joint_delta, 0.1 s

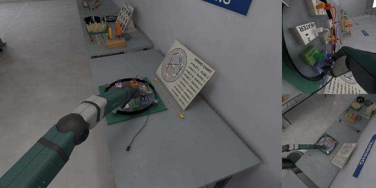R joints 40 78 35 15 -53, 695 -556 71, 0 -63 -78, 100 -1 1, 0, tips 10 37 124, 17 58 126, 7 45 63. Torso joints 625. Base. Camera -50 -339 766, 74 -20 -65, -26 -97 0

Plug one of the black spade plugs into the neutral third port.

R500505495502500500t507522492i503478491m500499500 B500500500
